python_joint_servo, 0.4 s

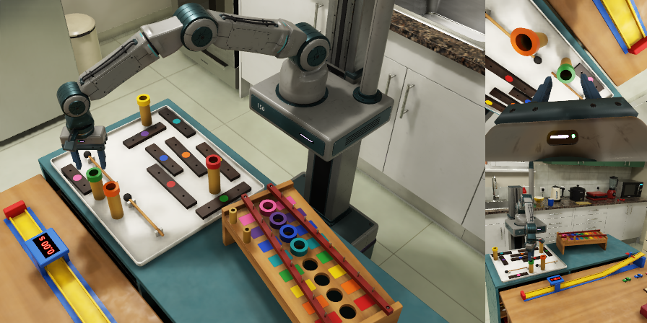R joints 13 60 -3 56 3 64 -65, 717 -167 136, -1 0 -100, 76 -65 0, 56. Torso joints 551. Base. Camera 1129 944 1181, -48 -55 -68, -75 66 0
arm.servo_j([0.222, 1.047, -0.058, 0.976, 0.051, 1.125, -1.139])
arm.gripper.move(0.056)
torso.move(0.551)
base.move(0.000, 0.000, 0.000)

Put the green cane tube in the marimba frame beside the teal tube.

arm.servo_j([0.219, 1.087, -0.057, 0.997, 0.048, 1.058, -1.134])
